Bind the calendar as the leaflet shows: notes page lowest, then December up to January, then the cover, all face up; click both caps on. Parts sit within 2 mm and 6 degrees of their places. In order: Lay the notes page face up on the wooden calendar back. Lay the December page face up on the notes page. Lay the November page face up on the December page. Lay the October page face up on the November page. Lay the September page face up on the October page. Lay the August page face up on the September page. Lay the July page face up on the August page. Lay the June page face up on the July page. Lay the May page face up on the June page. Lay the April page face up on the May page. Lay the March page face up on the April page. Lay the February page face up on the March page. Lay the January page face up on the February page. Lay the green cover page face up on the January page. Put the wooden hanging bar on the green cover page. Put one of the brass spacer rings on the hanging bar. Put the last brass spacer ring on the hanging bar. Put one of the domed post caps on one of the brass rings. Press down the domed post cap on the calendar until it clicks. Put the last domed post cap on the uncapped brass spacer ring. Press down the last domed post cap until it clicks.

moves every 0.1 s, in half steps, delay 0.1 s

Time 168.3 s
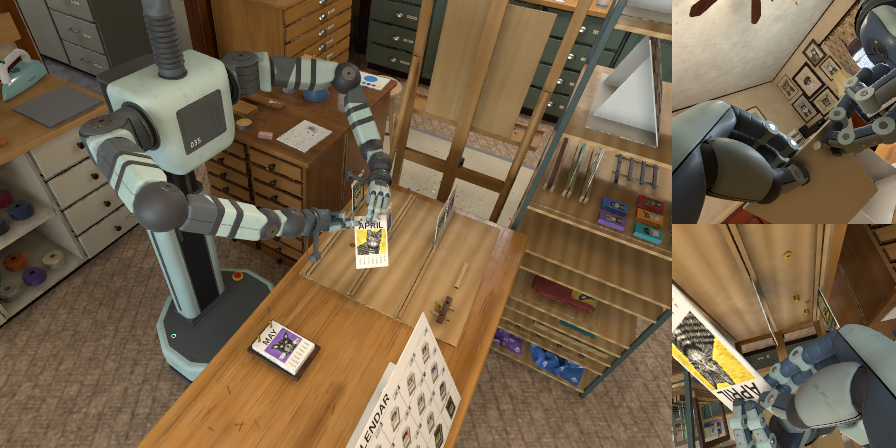C545 R520694443598505518484568571000t513534604i519544605m506544605r492531552e424635389 L529695447483562423492577563000t513466604i519455605m505457605r492464547e510648548

Ri498491496 Lt499486495
Rr500498501
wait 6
R496498499
hold
hold
R493500496 L494500498t499493498i499504499m500504498
R491500494 L493502496t500501500i500501500m500501500
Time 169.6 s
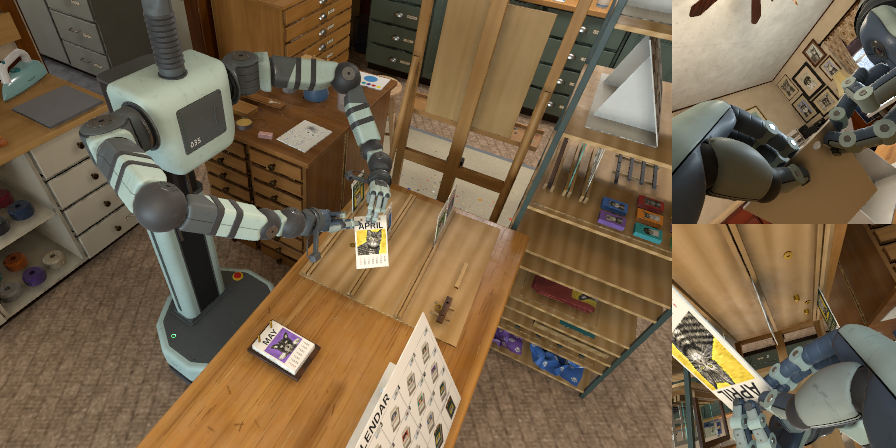C545 R520694443598505518484568571000t513534604i519544605m507544605r492529554e424635389 L529695447483562423492577563000t513466605i519454605m505457605r492464547e510648548

R489502493 L491504494i500499500m500499500
R489504493 L492504492
R490506491 L489504493t499501499i500499499m500499499
R488506489 L491500496t499501500
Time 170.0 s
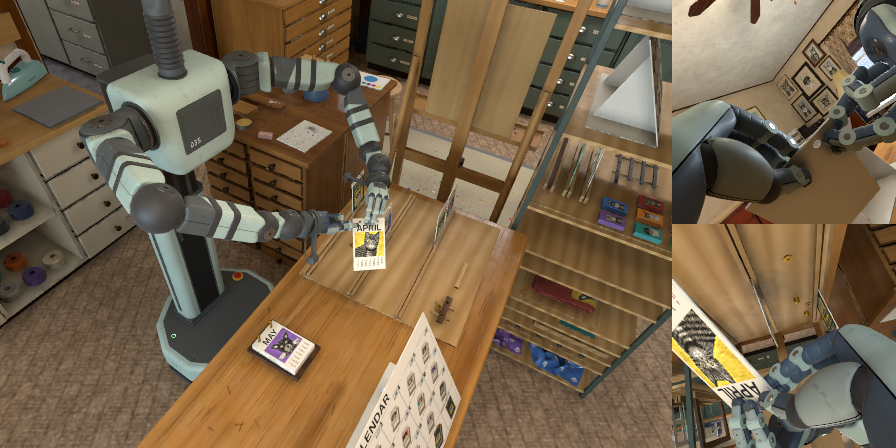C545 R518695442598505518484568571000t513534604i519544605m507544605r492529554e423635389 L528696446483562423492577563001t513467605i520452606m505456606r492464547e510648547

R488510484 L496492509502498501500t499505500i500496500m500495500
R484518475498498499500 L506482524504496501500t500508500i500491500m500490500r500501504
R466530456491488494500 L523482537510488503500t500510500i500488500m500488500r500501505
R450538439484480490500 L537488541515480504500t500511500i500488500m500488500r500500505
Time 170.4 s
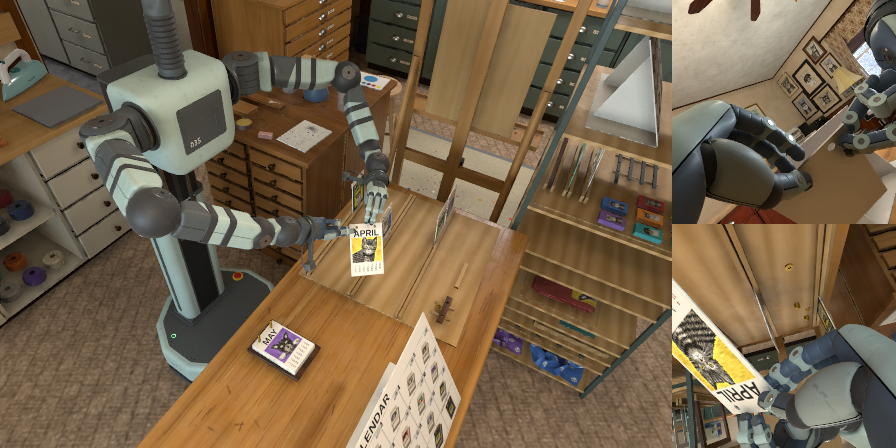C545 R516697438598505518483568571000t513534604i519544605m507543605r492529554e421636387 L528695448484563424491576564010t513471605i520448605m505450605r492464547e510646549

R440544429481476487500 L543494540519476505500t500509500i500493500r500501505
R440542429479474484500 L544498536519476505500i500498500
R438544428477474484500 L548500537521474506500r500501503
R440544429477474486500 L548500537521472506500
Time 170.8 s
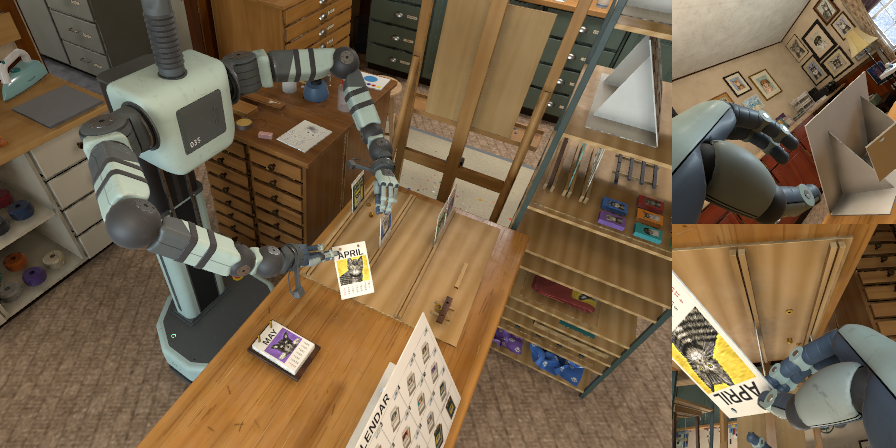C545 R505706425594500534479579558000t513534604i519544605m507543605r492529554e413639382 L538694456493571430478567571032t513482605i520437605m505439605r492466554e509639556

R440542429479474486500 L546500537519474505500
R440540429479474486500 L546500537519474505500
R440542429479474486500 L549500535521474506500
R442542431479474484500 L547500535521474506500
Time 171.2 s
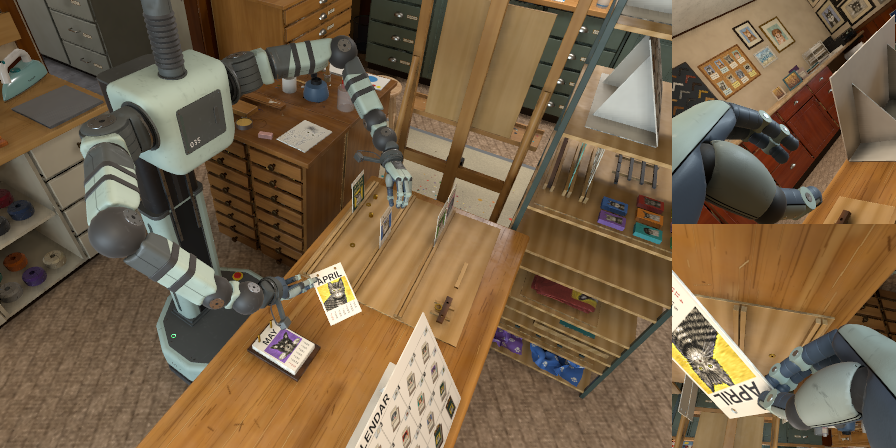C545 R492715410586497552479589540000t513534604i519544605m507543605r492529554e406642379 L549695465502581441460555574033t513483605i520438605m505439605r492466555e507633561

R440542429477474484500 L549502535521474506500
R442542429477474484500 L550506538521474508500e500484494
R442540431479474486500 L554516539521474506500e504492486
R440542430479474486500 L557526542519472505500
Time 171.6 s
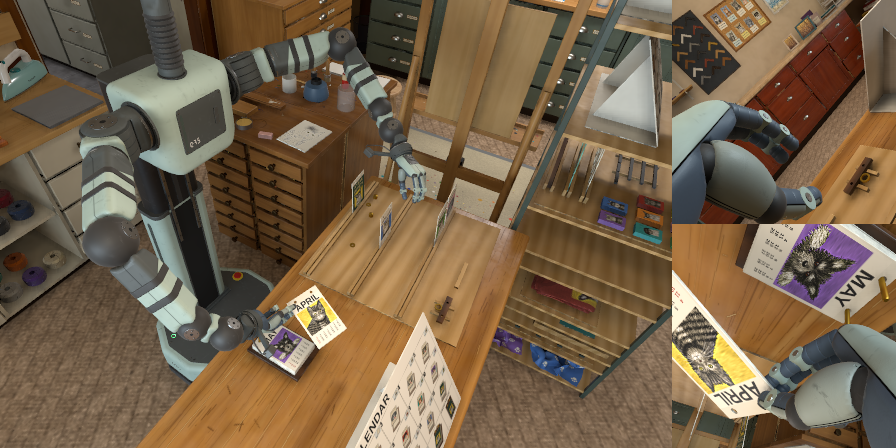C545 R480725395574498568484596521000t513534604i519544605m507543605r492529554e403647378 L559696473508589455444541572033t513483605i520438605m505439605r492466555e506628561

R443540431479476486500 L559532544519474505500
R445542434479476486500 L559532544521474506500
R446544436479476486500 L559532544521474506500
R453544444483478487500 L557530542519474505500
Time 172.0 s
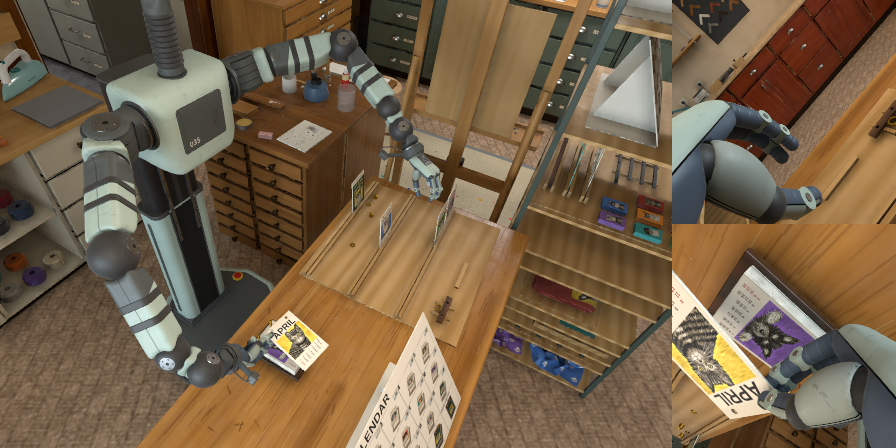C545 R468734380560503580491600503000t513534604i519544605m507543605r492529554e401658379 L573703483511595471429528565033t513483605i520438605m505439605r492466555e507628557

R468540465490486491500 L561532545521474506500
R485532488 L559534542521474506500
R496518501498500499500 L552542538517478505500
L539546531514482504500
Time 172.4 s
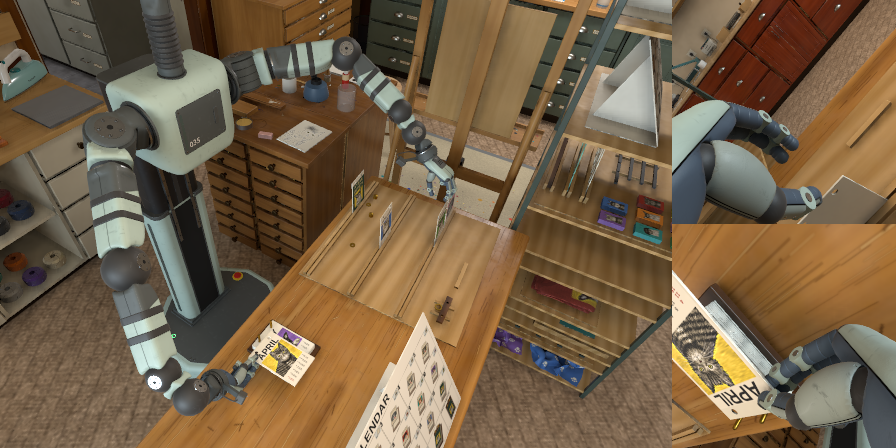C545 R461743372551506586498600494000t513534604i519544605m507543605r492529554e400674384 L586711492510599488417515553033t513483605i520438605m505439605r492466555e510630547

L522542518508488502500
L507534506
L498518501
hold
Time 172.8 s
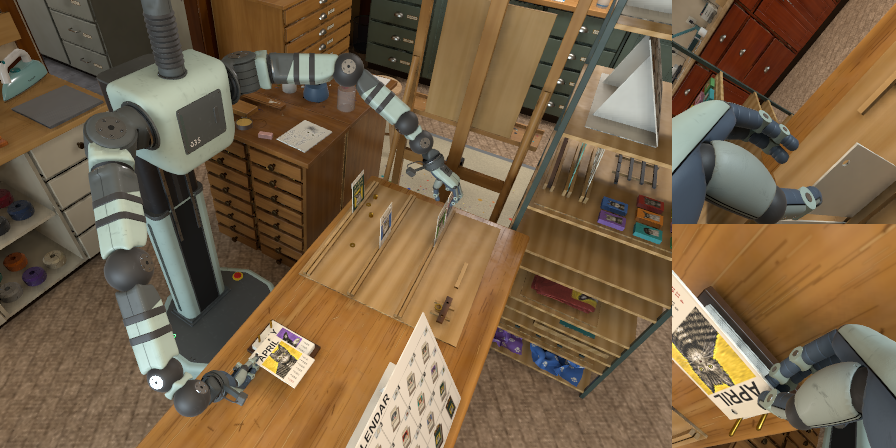C545 R461744372551507586497600494000t513534604i519544605m507543605r492529554e401674385 L592720496509600495412510547033t513483605i520438605m505439605r492466555e511638539

hold
L498498501
hold
hold
R498496506
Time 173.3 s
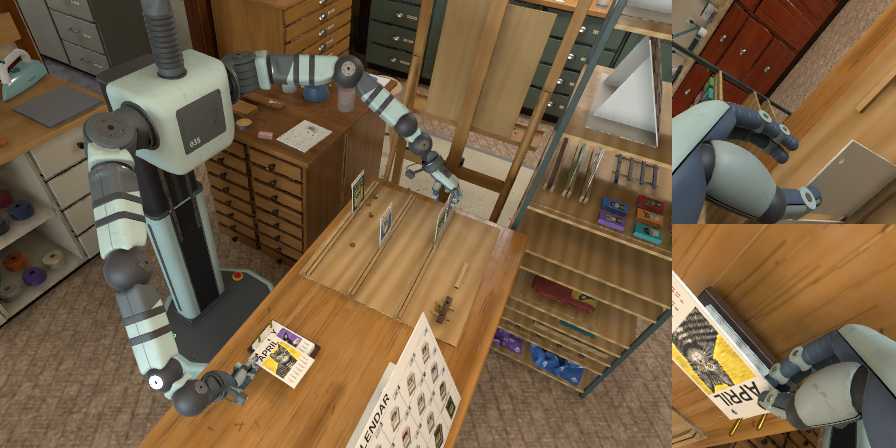C545 R461744372551507586497600494000t513534604i519544605m507543605r492529554e401674385 L592721496509599495412510546033t513483605i520438605m505439605r492466555e511638539

hold
R498496506
hold
hold
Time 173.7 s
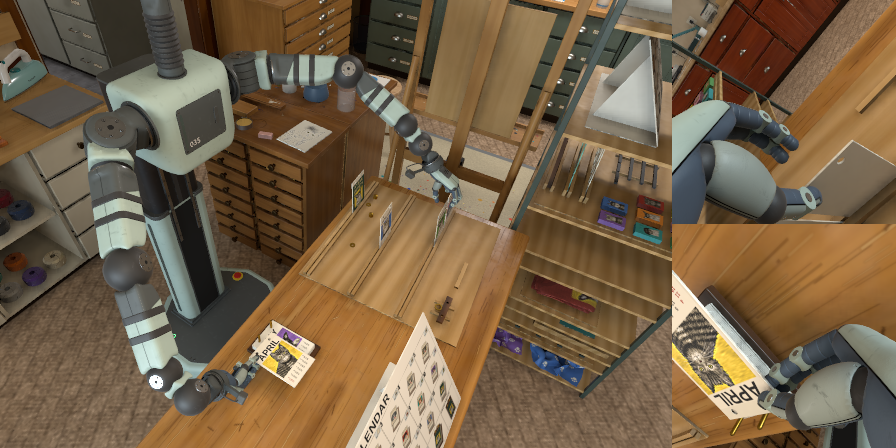C545 R461744373551507586497600494000t513534604i519544605m507543605r492529554e401674384 L591721496509599495412510547033t513483605i520438605m505439605r492466555e511638539

hold
R498494514498500499500 L499510502500502500500t500496500i500503500m500503500
R499490529495500497500 L500522500t500494500i500505500m500505500
R498486539493500496500 L501532498
R495486542495500497500 L501534498t500495500i500505500m501505500
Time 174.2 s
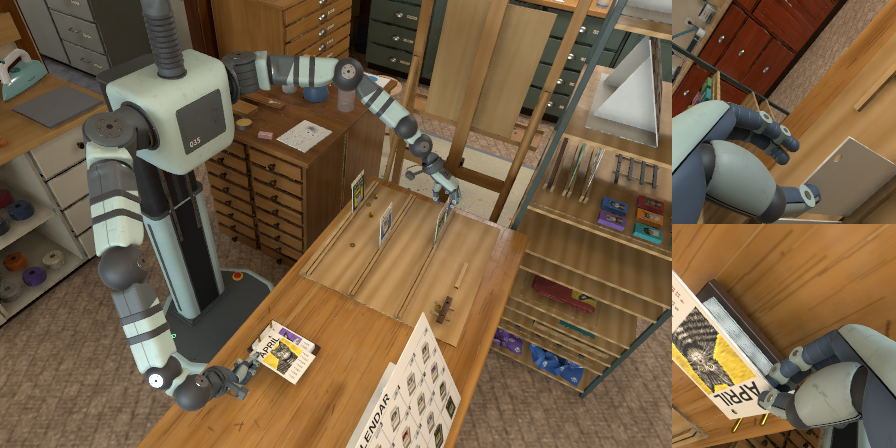C545 R461744375551508586498600492000t513534604i519544605m507543605r492529554e400669382 L592723496509599495412510547027t513480605i520440605m505441605r492466555e511641538

R495490544496500499500e520456493 L500530500t500496500i500505500m501505500
R493498542 L498518501t500496500i500505500m500505500
R493500533 L498508501t500496500i500505500m500505500
R494500523 Lt500495500i500505500m500505500
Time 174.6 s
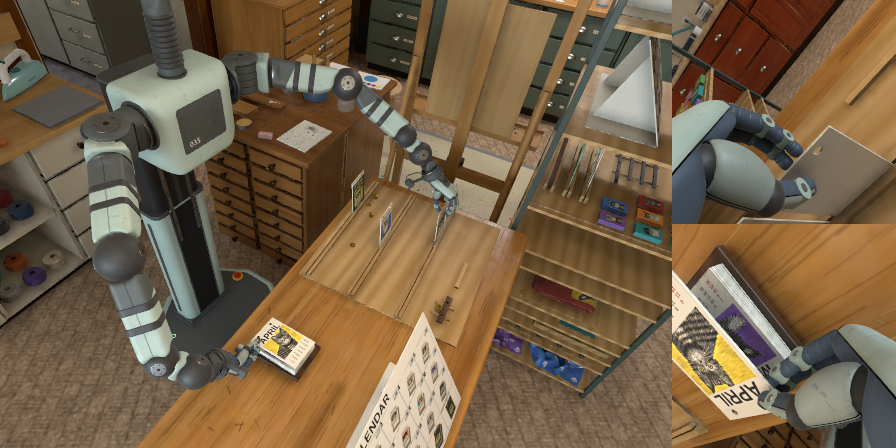C545 R461742384551510585499599489000t513534604i519544605m507543605r492529554e403658380 L592730496509600495412510547016t513475605i520446605m506447605r492466555e511646535

R496502514 Lt500495500i500505500m500505500
R497504505 L496498501t500495500i500505500m500506500
L496498501502500501500t500495500i500505500m500506500
R498502501 Lt500495500i500505500m500505500
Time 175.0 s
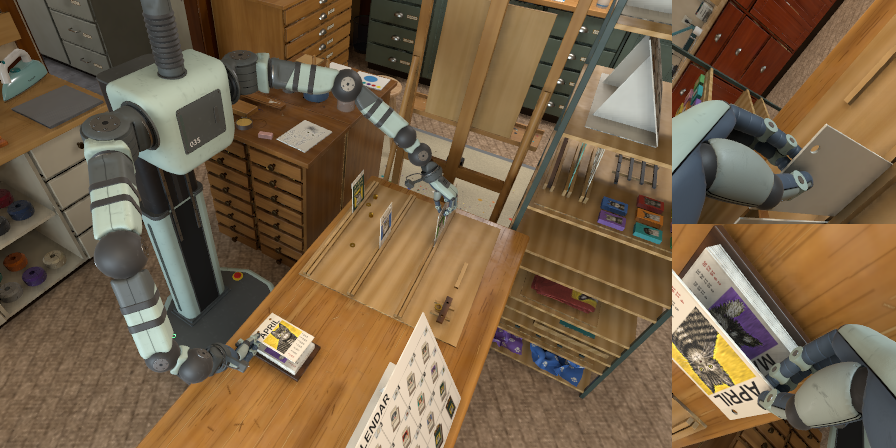C545 R460743387551510585499599489000t513534604i519544605m507543605r492529554e404657380 L592730496509599495412510547004t513469605i520452605m505453606r492466555e511647535

R499504502 Lt500498500m500501500
R498506501 Lt500493497i499502498m499503497r500500499
R498508501 Lt501487495i499504498m499506496r500500497
R498510501 Lt502484493i498506497m499508495
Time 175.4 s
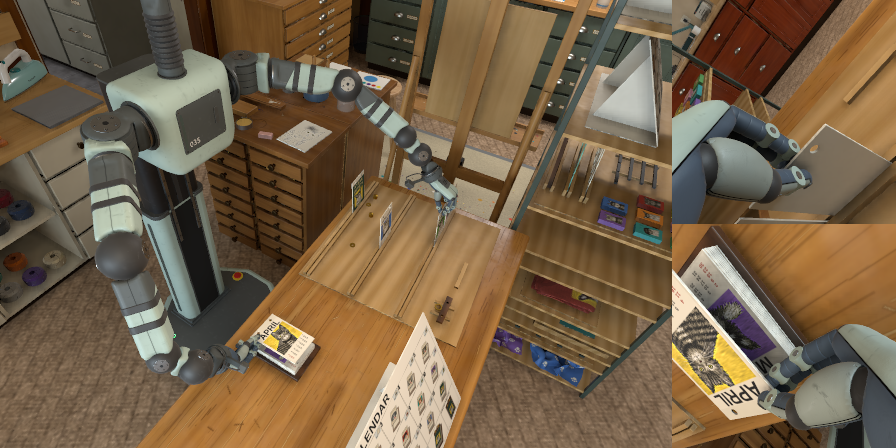C545 R460744387551510585499599489000t513534604i519544605m507543605r492529554e404658380 L592730496509600496412509547000t513467605i520456606m505456606r492466555e511647535

R499512504
R499510502 Lm499509496r500500498
Li499507497r500500498
R497500503 Lr500500498
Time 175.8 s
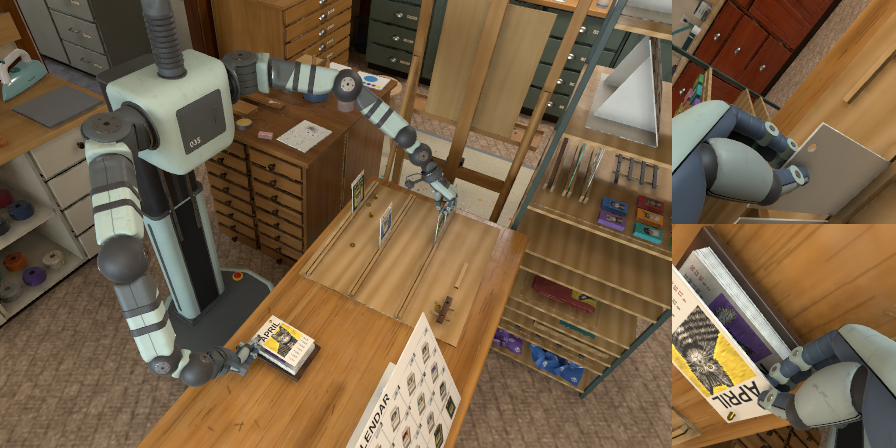C545 R460747387551510585499599489000t513534604i519544605m507543605r492529554e404662381 L592730496508600496412509547000t513466604i519456605m505456605r492466552e511647535

hold
Lt502485494i499506498r500500498
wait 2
Lr500499498
L497496503
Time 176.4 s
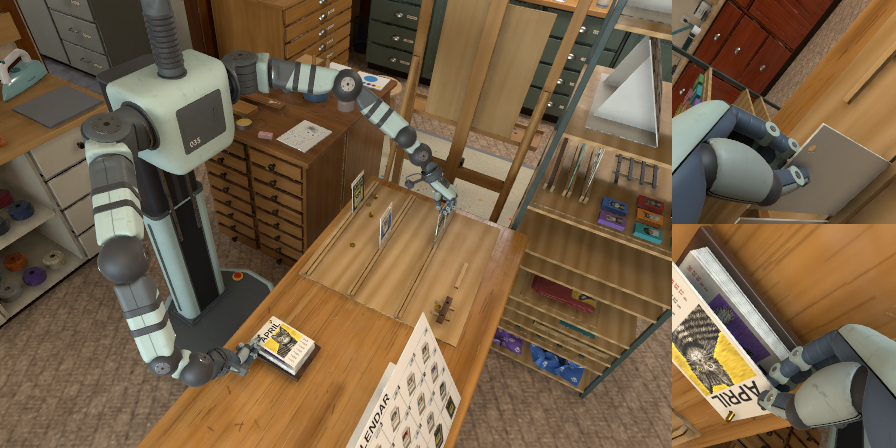C545 R460747387551510585499599489000t514534604i519544605m507543605r492529554e404662381 L592730496508600496412509547000t513466604i520456605m504457605r492466549e511647535

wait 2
Lr500499499
hold
Rt501509497i499495498m499496498 L495492503
Rt501500500i500499500m500499500 L495480503
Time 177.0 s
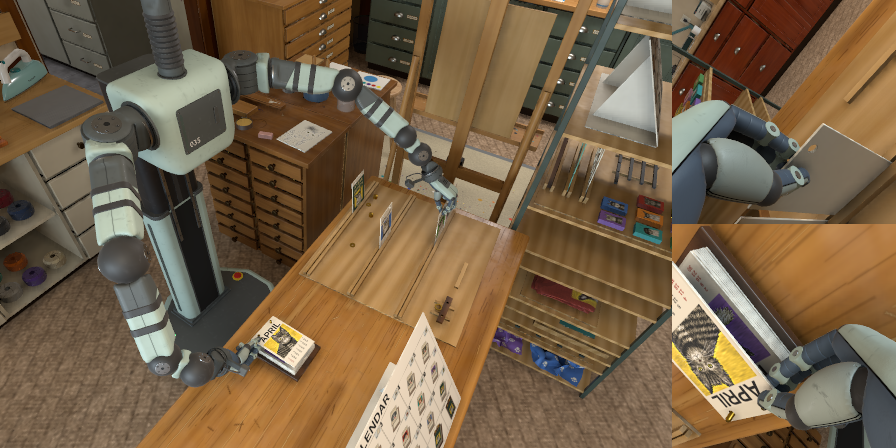C545 R460747387551510585499599489000t514534604i519544605m507543605r492529554e404662381 L592730496508600496412509547000t513466604i520456605m504457605r492464547e511647535

Rt500499500i500501500m500501500 L493464504498502499500
R499496502 L490450506495506497500
Rt499500500i500501500m500501500 L489442510491512494500
R499494502t499499500m500502500 L487442509487518493500
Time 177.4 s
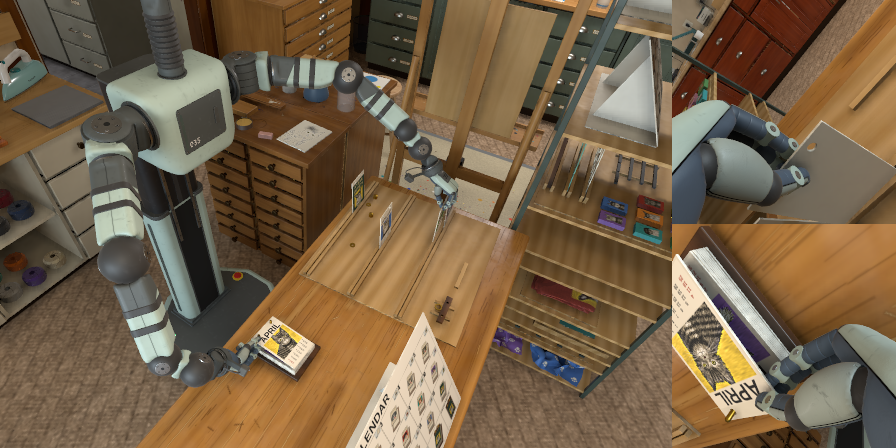C545 R460747387551510585499599489000t514532604i520546606m507544605r492529554e404662381 L592724497510599494413511549000t513466604i520456605m504457605r492464547e511640539

R498494499t500495499i500505499m501506499 L485446509484520490500e492480554
R497494497t499493500i500508499m500508500r500503501 L485446511484522490500e492488554
R496494491t499495500i500506499m499506500r500504501 L487446511484522490500e489492549
R496492484m498503501r500504501 L485448509484522490500
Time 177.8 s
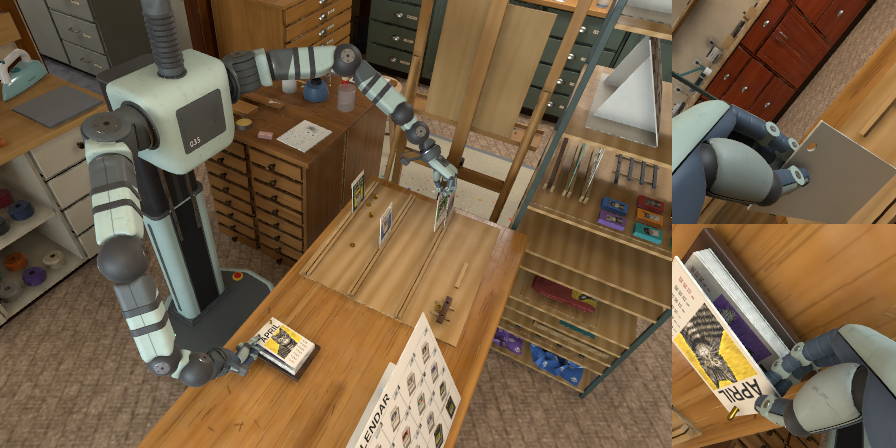C545 R460746386551510585499599489009t513528604i520550605m507550604r492529554e403661381 L589712498515597482422522559000t513466604i520456605m504457605r492464547e510634551

R496488476r500502501 L485450509482522489500
R496482468i500499500r500501501 L485448509482524489500t501485494i498507497
R505474487504506501500i500499501 L485450509484522490500
R524464525511514505500 L482450506484522490500
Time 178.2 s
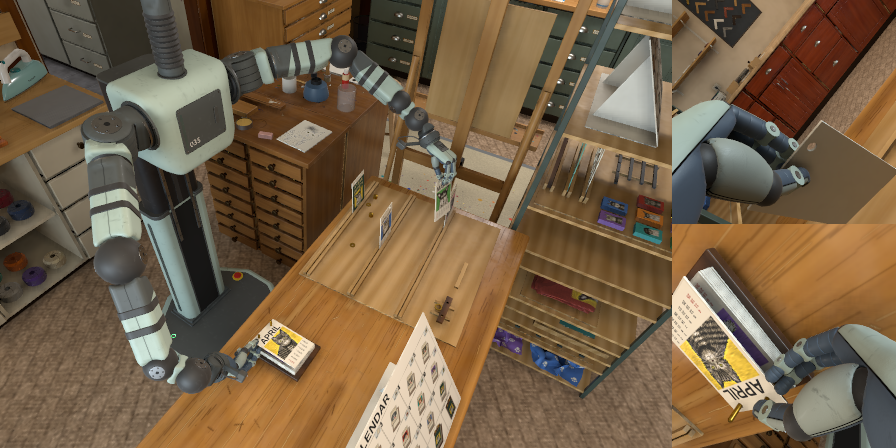C545 R460744381551510585499599489015t513526604i520553605m506553605r492533555e401662380 L587701499519593468435536567000t513466604i520456605m504457605r492464547e507633561

R540456554516522508500 L471462492484522490500
R545452565518526509500 L456478472486520490500
R546450568520526509500 L444490454487516493500
R547450566520526509500 L436498446487514493500
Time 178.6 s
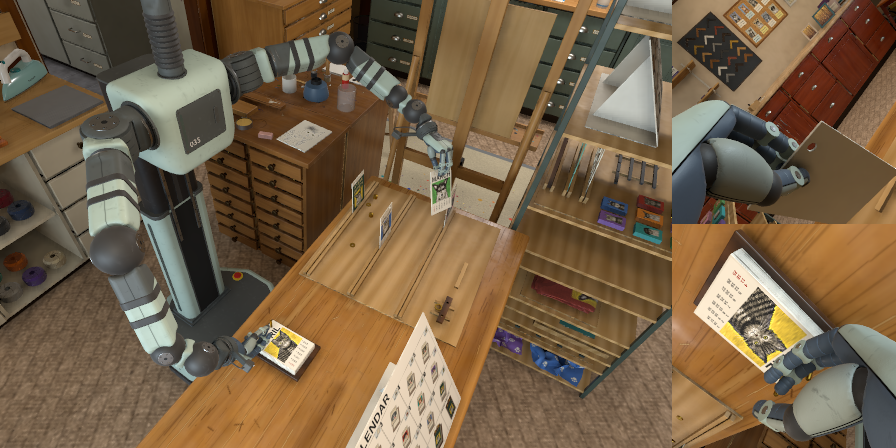C545 R467735390563504578494600500014t513526604i520552606m505553605r492533555e404651379 L582693497519587455449548572000t512466604i520456605m504457605r492464547e505633566

R547450566520526509500 L434500444487514493500
R547450566520526509500 L434502445489514493500
R548450568522526510500 L434502445489516493500
R546450568520526511500 L436502446489516493500
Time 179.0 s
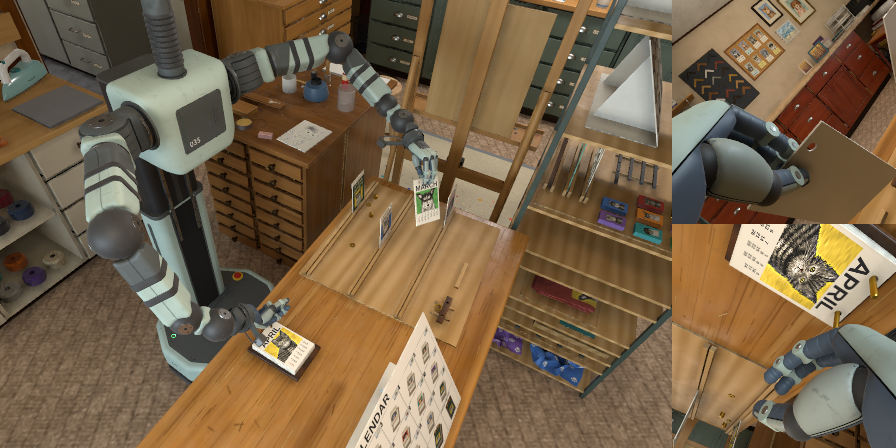C545 R478725403577498564488598517014t513526604i520552606m505553605r492533555e407641379 L568693484519582446460557572000t512466604i520456605m504457605r492464547e504633567

R546450568520526511500 L436502444489514493500e508514486
R548448568520526509500 L434502444489514493500e508516484
R547450566520526509500e527478515 L436502446489514493500e512516478
R548448568520526509500 L434500444489514493500e511514474
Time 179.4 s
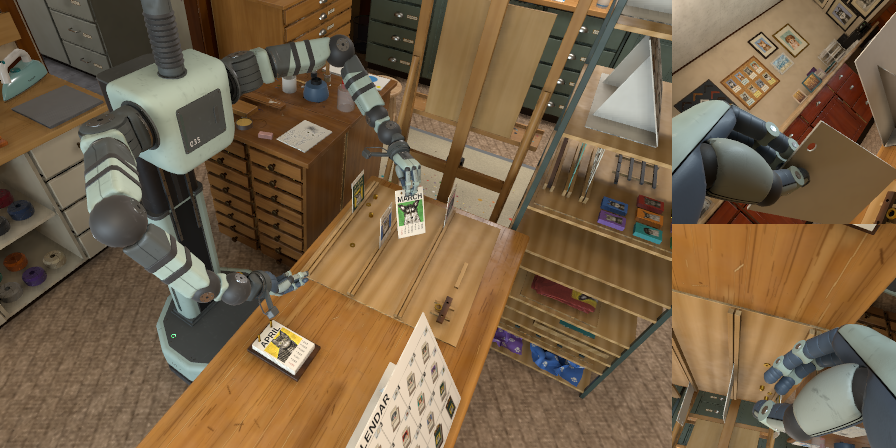C545 R489714417588496548486593535014t513526604i520552606m505553605r492533555e410635380 L555694472517577438470564571000t512466604i520456605m504457605r492464547e505636565

R550448569520528509500 L436500444489514493500
R548448568520528509500 L436502444487516493500
R548448568520526509500 L434502444487516493500
R550448569522526510500 L434502444489514493500
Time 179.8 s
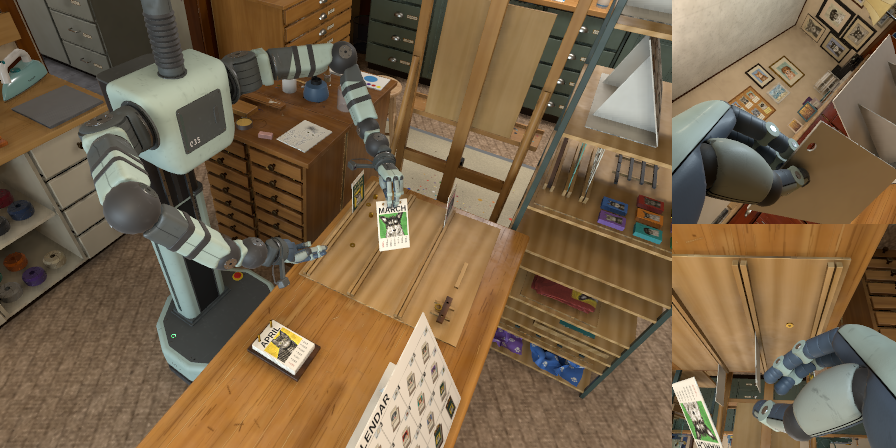C545 R500703431596497529488585551014t513526604i520552606m505553605r492533555e416630384 L542694460513571430481571568000t512466604i520456605m504457605r492464547e508638559

R549456558519522507500 L443502450491512494500
R546470539511514505500 L454502461493510494500
R534484521505508503500 L468500473495508497500
R514492508
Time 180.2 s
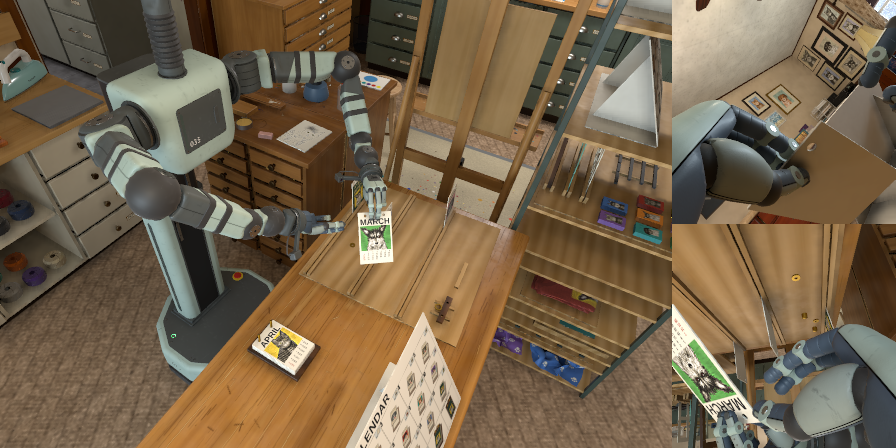C545 R511695443599500514492577563014t513526604i520552606m505553605r492533555e424627390 L530695449510565425491576565000t512466604i520456605m504457605r492464547e510642552

hold
hold
hold
hold
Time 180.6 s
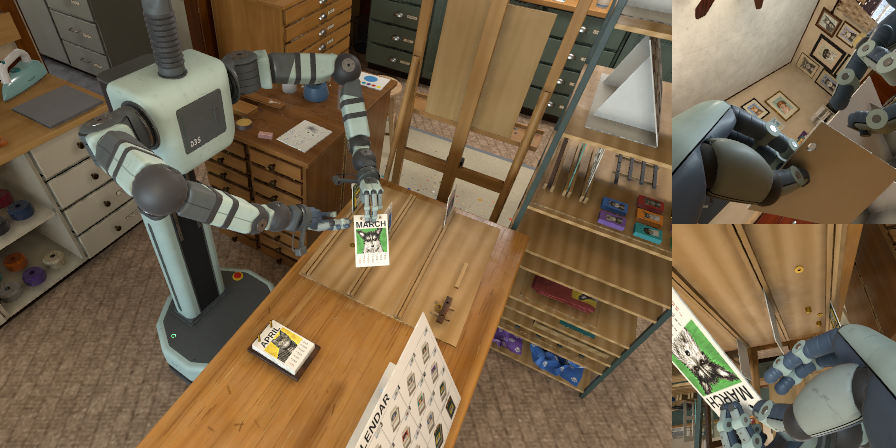C545 R513694444599500512492577564014t513526604i520552606m505553605r492533555e425627392 L529695448509564424492577564000t512466604i520456605m504457605r492464547e510642551

R498500499
R497502495
L499498498
Lt500485494i498508496
